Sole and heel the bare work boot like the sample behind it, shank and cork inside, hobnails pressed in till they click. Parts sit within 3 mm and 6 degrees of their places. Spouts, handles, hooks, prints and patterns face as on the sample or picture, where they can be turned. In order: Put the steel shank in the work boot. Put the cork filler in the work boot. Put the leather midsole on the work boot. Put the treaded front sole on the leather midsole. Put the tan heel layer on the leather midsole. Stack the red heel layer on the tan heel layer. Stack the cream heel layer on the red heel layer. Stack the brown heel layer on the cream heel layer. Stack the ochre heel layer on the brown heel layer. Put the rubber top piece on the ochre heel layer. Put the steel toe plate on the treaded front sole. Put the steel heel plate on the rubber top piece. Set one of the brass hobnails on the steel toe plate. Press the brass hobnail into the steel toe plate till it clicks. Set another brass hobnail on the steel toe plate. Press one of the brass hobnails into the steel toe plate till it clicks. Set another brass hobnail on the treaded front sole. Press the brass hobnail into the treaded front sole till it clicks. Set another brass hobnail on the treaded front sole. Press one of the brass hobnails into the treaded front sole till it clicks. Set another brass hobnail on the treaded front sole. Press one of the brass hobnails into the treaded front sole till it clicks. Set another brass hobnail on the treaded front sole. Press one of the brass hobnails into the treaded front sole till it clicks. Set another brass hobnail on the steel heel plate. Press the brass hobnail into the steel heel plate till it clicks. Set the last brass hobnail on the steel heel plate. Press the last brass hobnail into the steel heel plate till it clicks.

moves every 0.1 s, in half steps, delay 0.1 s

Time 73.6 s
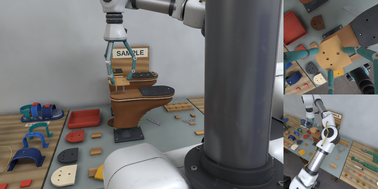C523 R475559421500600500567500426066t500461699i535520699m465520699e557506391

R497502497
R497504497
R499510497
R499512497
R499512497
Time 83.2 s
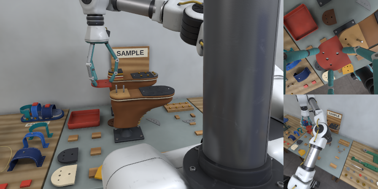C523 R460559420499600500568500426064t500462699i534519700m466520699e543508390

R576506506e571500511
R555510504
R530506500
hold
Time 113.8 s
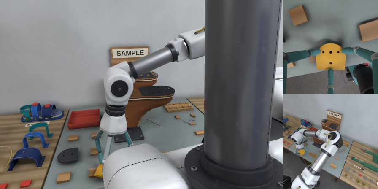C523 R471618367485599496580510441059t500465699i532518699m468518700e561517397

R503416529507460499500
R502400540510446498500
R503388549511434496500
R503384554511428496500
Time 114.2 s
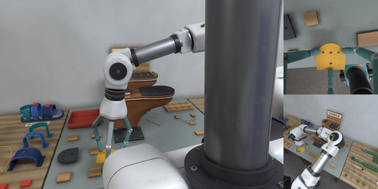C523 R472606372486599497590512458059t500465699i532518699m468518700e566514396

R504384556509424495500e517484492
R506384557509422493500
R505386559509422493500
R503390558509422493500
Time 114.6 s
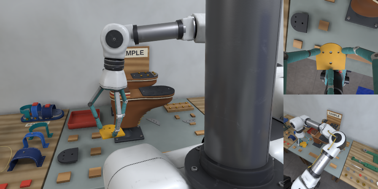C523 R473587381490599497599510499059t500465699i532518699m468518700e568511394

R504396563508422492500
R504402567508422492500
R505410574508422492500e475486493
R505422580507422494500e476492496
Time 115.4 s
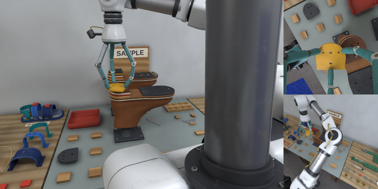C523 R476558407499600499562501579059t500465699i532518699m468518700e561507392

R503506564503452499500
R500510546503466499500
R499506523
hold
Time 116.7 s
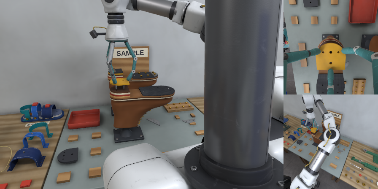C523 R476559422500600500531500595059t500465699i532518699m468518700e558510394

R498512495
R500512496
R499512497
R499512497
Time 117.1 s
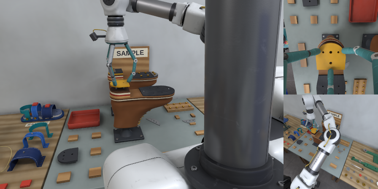C523 R476561422500600501532499595059t500465699i532518699m468518700e558511394

R499512497
R499512497
R497512497
R499512497
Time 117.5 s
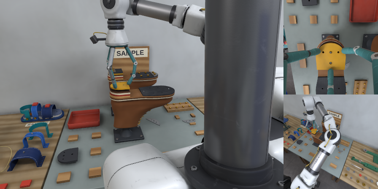C523 R476564422500600501532499595059t500465699i532518699m468518700e559512395

hold
R500502496
hold
hold
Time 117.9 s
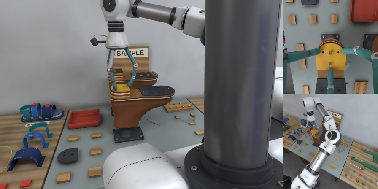C523 R476566422500600501532499595059t500465699i532518699m468518699e559513395

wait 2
R499498497t500507499i489494498m511494498
Rt500501500i496498499m504498499
Rt500495500i502501500m498502500
Rt500494500i504503500m496503500
Rt500493500m495504500
Rt500497500m497502500
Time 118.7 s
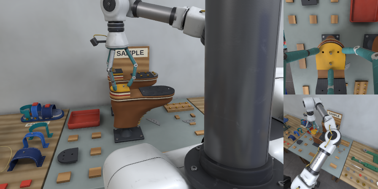C523 R476566422500600501532499595064t500461699i534519699m467519699e559513395

hold
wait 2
R497486497
R496474494500502500500
R486466483500514500500
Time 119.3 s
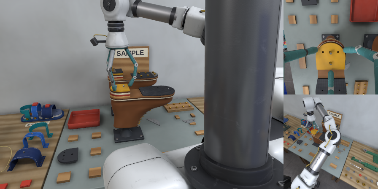C523 R476565422500600501532499595071t500458699i536521699m464521699e559513395

R471468470500528500500
R454480454500546500500
R440496442500560500500
R432518436500572500500
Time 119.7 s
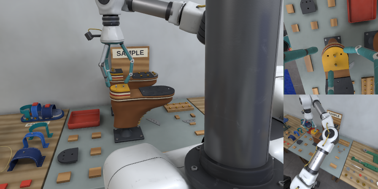C523 R471560417500600500548500588071t500458699i536521699m464521699e555510394

R428536434500578500500
R428556439500582500500e453504493
R431570442500582500500
R433582448502582501500
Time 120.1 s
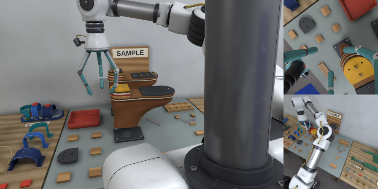C523 R460567407501600500581499558071t500458699i536521699m464521699e547509392

R436588451502582501500
R435592453502582501500
R437594454499584502500
R435594453499584502500
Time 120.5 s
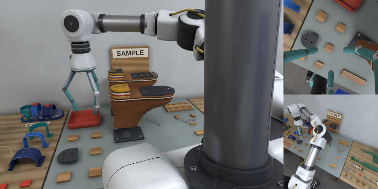C523 R449582399501600500599499515071t500458699i536521699m464521699e538512391

R437596454499584502500t500499500i502501500m498501500
R437596454502582501500
R436594455502580501500t500498500m498501500
R441586460502574501500e436530481
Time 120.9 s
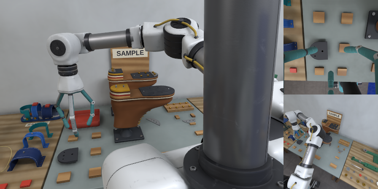C523 R438599391501600500594499467073t500457699i537522699m463522699e528518390

R449576463502566501500
R462558471502552501500
R472542479501538503500
R485524489
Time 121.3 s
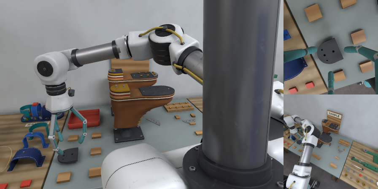C523 R430611385501600500576500435075t500456699i537522699m462522699e518522387

hold
R497500497500502500500
hold
hold
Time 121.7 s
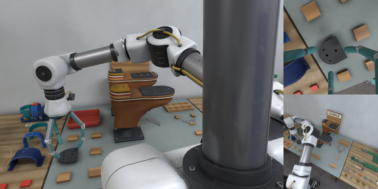C523 R429613385500600500572500430075t500456699i537522699m462522699e517523386

hold
R501512498
R503524499500502500500
R503534499
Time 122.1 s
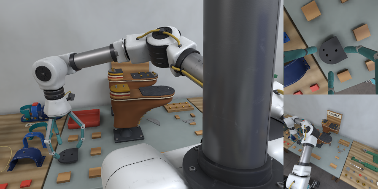C523 R429614385500600500572500430075t500456699i537522699m462522699e516524386

R501530498t500502500i498499500m502499500
R499524497t500504500i495497500m505497500
R500516496t500502500i499499500m501499500
Rt500503500i496498500m504497500
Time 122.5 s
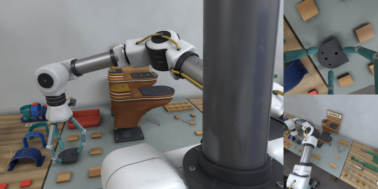C523 R429620385500600500571500430068t500459699i534520699m465520699e516527387

R501502498t500500501i502501500m499500500
hold
Rt500502500i498499500m502499500
Rt500509500i492495500m508495500
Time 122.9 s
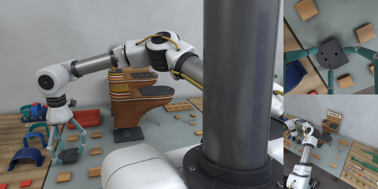C523 R429620385500600500571500430069t500459700i535521699m465520699e516527387

Rt500512500i490494500m510495500
Rt500504499i495497499m505497499
Rt500507498i490494498m510494498
Rt500509498i487493497m512493497
Rm513493497
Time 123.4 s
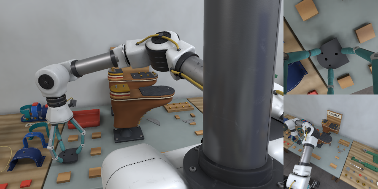C523 R429620385500600500571500430057t500466699i531518699m469517699e516527387

Rt500509498
Ri487492497
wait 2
R499494497
R499486497
R501472498
R502460501
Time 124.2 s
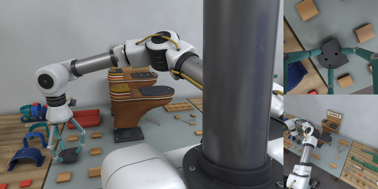C523 R429619385500600500571500430057t500466699i531518699m470518699e516527387

R508444506
R516432513
R529412523
R540394534
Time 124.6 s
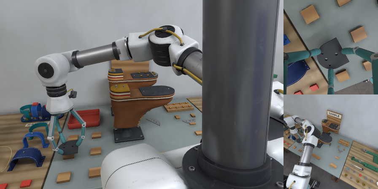C523 R431610387500600500571500430057t500466699i531518699m470518699e518523387

R547382542
R550378545
R554378547
R556378548
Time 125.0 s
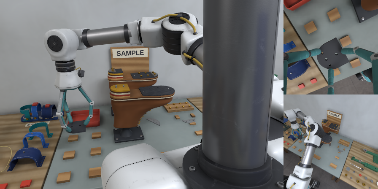C523 R439591394500600500571500430057t500466699i531518699m470518699e527514388

R559380549e546454494
R560382552
R566388554501502498500
R573396557501504498500
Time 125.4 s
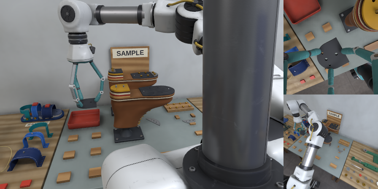C523 R449571403500600500571500430057t500466699i531518699m470518699e536506387

R587414561
R597436563500506500500
R598466561500506500500
R592490555500506500500
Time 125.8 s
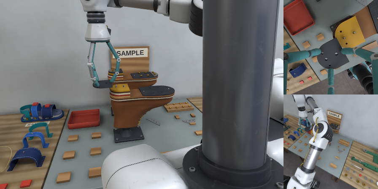C523 R463557414500600500569500428057t500466699i531518699m470518699e546501387

R571506541501504498500
R550510526501504498500e540506508
R528508512e523502503
hold
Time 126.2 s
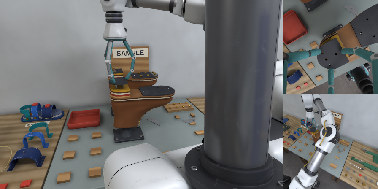C523 R475558421500600500567500426057t500466699i531518699m470518699e557502389

R501500498
hold
hold
hold
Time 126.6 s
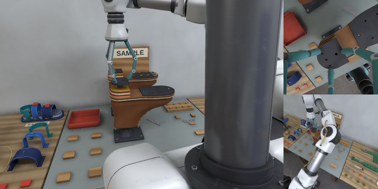C523 R476559422500600500567500426057t500466699i531518699m470518699e558502389

R499498497
R499502497499500502500
R499506497
R501508498
R499510497
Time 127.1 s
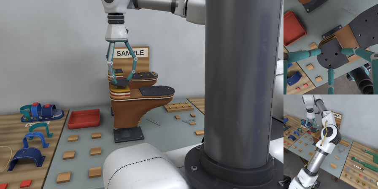C523 R476559422499600500567500426057t500466699i531518699m470518699e559502390

R499512497
R499512497
R501512498
R499512497
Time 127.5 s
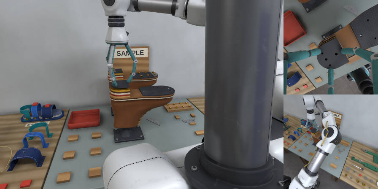C523 R476562422499600500567500426057t500466699i531518699m470518699e559503390

R500510496
hold
hold
hold
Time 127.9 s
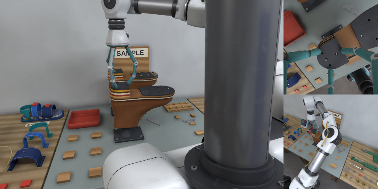C523 R476564422499600500567500426057t500466699i531518699m470518699e560504391

hold
Rt500505499i491495498m509495498
Rt500499500i498499499m501499499
R499498497t500495501i503501500m496502500
Rt500494500i504502500m495503500
Ri504502501
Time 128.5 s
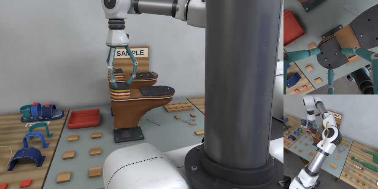C523 R476564422499600500567500426061t500462699i532518699m468518699e560504391

Rt500499500m499501500
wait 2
R499486497
R502476501500502500500t500503500i497499500m502499500
R512468512499506502500t500505500i495497500m504498500
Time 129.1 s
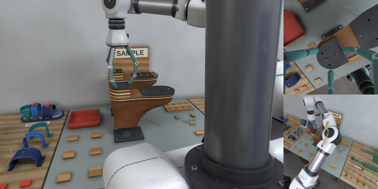C523 R476563422499600500567500426067t500460699i535520700m466520699e560504391

R526472526498510506500t500505500m504498500
R548482551496518509500t500501500i499499500m500499500
R564494569494524513500t500505499i494496498m506496499
R579510584491530516500t500502500i498499500m502499500
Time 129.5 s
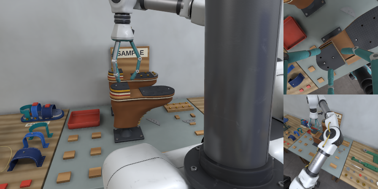C523 R481559427496600498562501421058t500465699i530517700m469518699e563504391

R587526592491532516500t500503500i496498500m504498500
R589540592488536517500t500499501i502501501m499501501
R589552588488538517500e565552517
R589566577487540516500
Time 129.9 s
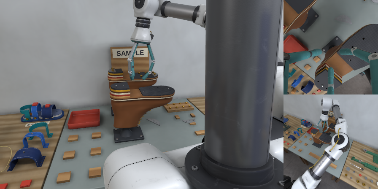C523 R495564442486599494545501411052t500468700i528516700m472516700e574510394

R587578566487540516500
R586592548485542515500
R578604531481542514500
R565616517479536513500
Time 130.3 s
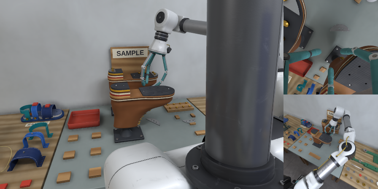C523 R509577453474596490523496403053t500467700i529516700m471517700e586520395

R546622509480526511500
R523630503485510511500
R499628502492496509500e503570514
R478614499499482508500
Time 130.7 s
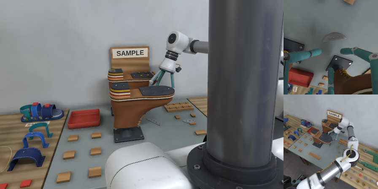C523 R516598455466593483510486402053t500467700i529516700m471517700e596533396

R466596498504474506500
R462568497507474505500
R468548497507478505500
R481524498
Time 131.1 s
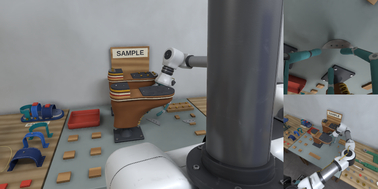C523 R511614455465591480524488404053t500467700i529516700m471517700e593541399

hold
R496500498502498501500
hold
hold
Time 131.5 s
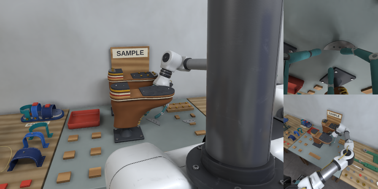C523 R509617455465591479528489405053t500467700i529516700m471517700e591544400

hold
R493506495
R490514493
R488522493
R492522494
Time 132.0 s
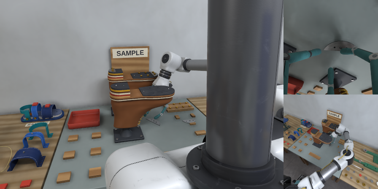C523 R508618455465591480528490405053t500467700i529516700m471517700e591544400

R494518493
R498512495
R497506497
R499504497
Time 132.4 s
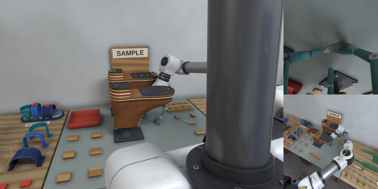C523 R508621455465591480528490405053t500467700i528516699m471517700e590546400

R502502501
R507502503
R514502508
R523500512i504500501
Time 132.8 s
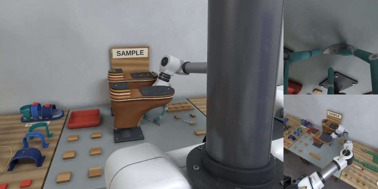C523 R508622455465591479528489405052t500467700i526517699m471517700e590546400

R534500521i506500501
R543500527i507500501
R544500530i507500501
R543498527i508500501
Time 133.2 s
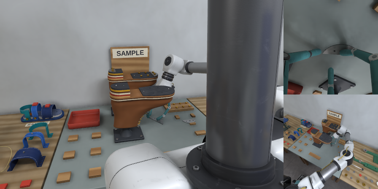C523 R514622459465591479528489405052t500467700i526517699m471517700e591547400

R530496517i508500501
R518490508i508500501
R506482501
R503476499i505500501
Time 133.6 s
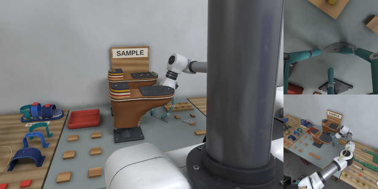C523 R518621462465591479528489405055t500467700i531517700m471517700e591547400

R499478497i500500501
Ri496500500
Ri495500499
R499496497
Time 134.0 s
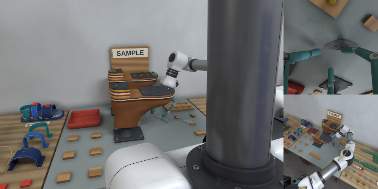C523 R518618462465591480528490405055t500467700i531517700m471517700e591546400

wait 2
R503488499
R504478500
R503462499
R499452497
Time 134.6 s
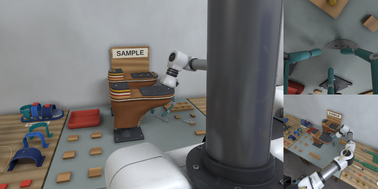C523 R519617463465591480528490405054t500467700i529517699m471517700e591546400

R496452494
R494458493
R496470494
hold
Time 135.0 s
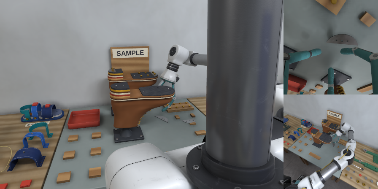C523 R519610463465591480528490405054t500467700i529517699m471517700e591542400

hold
hold
Rt500499500
Rt500490502i508505502m492505502
Rt500470504i521512503m478512503
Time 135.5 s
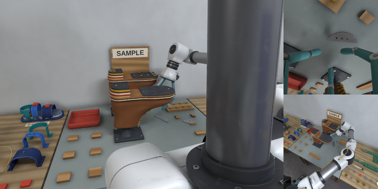C523 R519608462465591480528490405054t500467700i529517699m471517700e591542400

Rt500452502i539523503m458524502
Rt500454497i538522499m457525498
Rt500473496i524514497
Rt500488497i515508496m488507496
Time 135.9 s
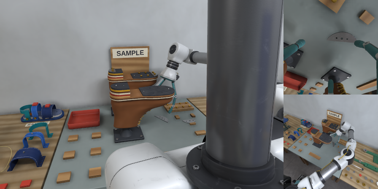C523 R519608462465591480528490405152t500415702i569540703m428541703e591542400

Ri508505498
Rm499501499
Rt500503500i497499500m503498500
R508498501503494499500t500509500i491495500m508495500
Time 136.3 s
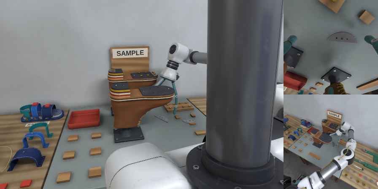C523 R518608462465591480528490405175t500404699i583548699m417548699e591542400

R518498503507484499500t500512500i490494500m511494500
R534498508513472499500t500511500i491494500m510494500e501494498
R545498506520462500500t500511500i490494500m511494500
R551496502524452499500t500511500i490494500m510494500
